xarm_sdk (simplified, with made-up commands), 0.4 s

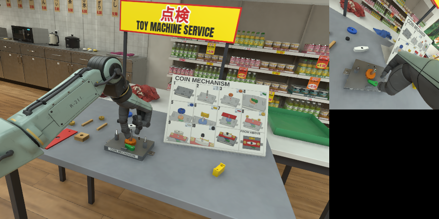R 550 -66 92, 0 0 -100, 95 -31 1, 12, tips 20 34 149, 21 77 150, 8 54 81, -13 50 73. Base. Camera 13 -368 419, 88 32 -35, 38 -92 10
arm.set_servo_cartesian([549.8, -65.9, 92.3, 179.7, 0.1, 72.0])
arm.set_gripper_position(91)
arm.move_thumb(19.7, 34.4, 148.6)
arm.move_index(21.1, 77.2, 149.9)
arm.move_middle(8.0, 54.4, 80.8)
arm.move_ring(-13.3, 50.1, 73.0)
base.move(0.0, 0.0, 0.0)

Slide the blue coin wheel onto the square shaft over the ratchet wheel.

arm.set_servo_cartesian([549.5, -65.9, 116.1, 180.0, 0.2, 72.1])
arm.move_thumb(19.9, 34.1, 148.7)
arm.move_index(20.6, 77.0, 149.9)
arm.move_middle(8.0, 53.0, 88.4)
arm.move_ring(-13.3, 48.5, 78.6)
base.move(0.1, 0.0, 0.0)
